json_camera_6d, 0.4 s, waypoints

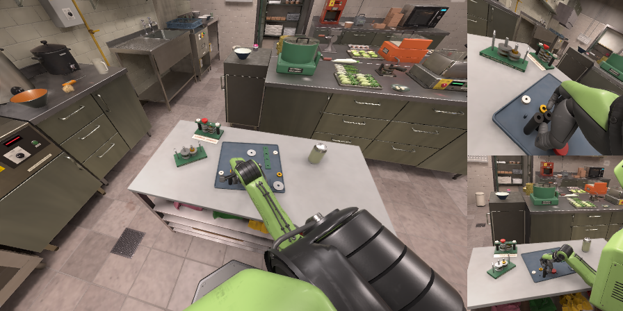R -1 91 713, -10 61 79, -13 -79 60, 17, tips 17 24 107, 17 68 108, 6 44 74, -10 40 66. Head -28 49. Camera 633, 0 -66 -75
{"arm": {"position": [-0.001, 0.091, 0.713], "rotation": [-0.987, 0.039, -0.155, -0.125, -0.792, 0.597], "gripper": 0.017, "thumb": [0.017, 0.024, 0.107], "index": [0.017, 0.068, 0.108], "middle": [0.006, 0.044, 0.074], "ring": [-0.010, 0.040, 0.066]}, "head": [-0.495, 0.847]}

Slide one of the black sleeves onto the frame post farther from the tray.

{"arm": {"position": [-0.006, 0.096, 0.704], "rotation": [-0.954, 0.247, -0.169, -0.298, -0.741, 0.601], "gripper": 0.014, "thumb": [0.018, 0.026, 0.106], "index": [0.017, 0.068, 0.107], "middle": [0.007, 0.044, 0.074], "ring": [-0.010, 0.040, 0.066]}, "head": [-0.494, 0.847]}
